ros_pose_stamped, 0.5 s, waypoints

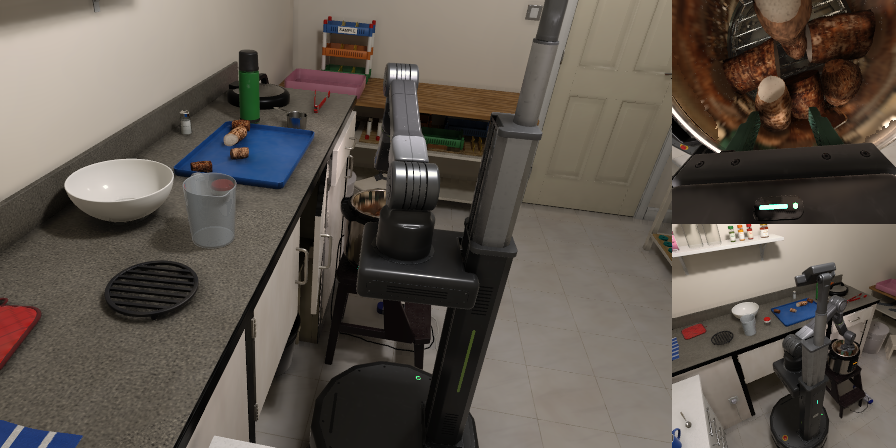R 63 -560 714, 0 0 -100, -35 -94 0, 63. Base. Camera 154 1137 1640, 7 -86 -50, -99 -11 6
pose: {position: {x: 0.0626, y: -0.5599, z: 0.7140}, orientation: {x: -0.984, y: 0.178, z: -0.002, w: 0.002}}
gripper: {position: 0.0630}
base: {forward: 0.0000, left: 0.0000, turn_left: 0.000}

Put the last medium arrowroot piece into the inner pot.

pose: {position: {x: 0.0988, y: -0.5727, z: 0.8033}, orientation: {x: -0.962, y: 0.272, z: -0.003, w: 0.001}}
gripper: {position: 0.1000}
